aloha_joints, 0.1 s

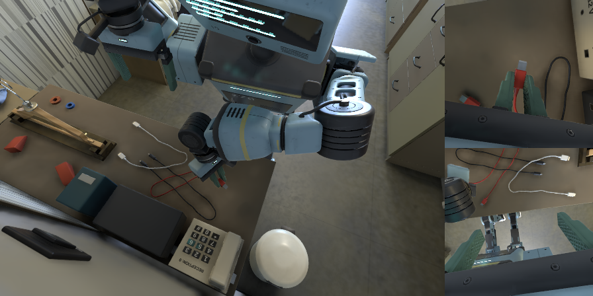R joints 22 141 53 104 -34 99 -130, 368 -226 350, 0 0 -100, 0 -100 0, 110. L joints 149 -5 -107 92 -74 90 -28, 452 -36 69, 16 31 -94, 88 -47 -1, 15. Torso joints 285. Base. Camera 675 51 669, -49 -16 -86, -30 95 -1
[2.602, -0.087, -1.865, 1.604, -1.299, 1.572, -0.482, 0.13, 0.386, 2.460, 0.919, 1.814, -0.587, 1.735, -2.276, 1.00, 0.285, 0.000, 0.000, 0.000]

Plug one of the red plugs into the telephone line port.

[2.604, -0.067, -1.867, 1.627, -1.364, 1.539, -0.639, 0.00, 0.386, 2.461, 0.920, 1.812, -0.586, 1.736, -2.277, 1.00, 0.284, 0.000, 0.000, 0.000]
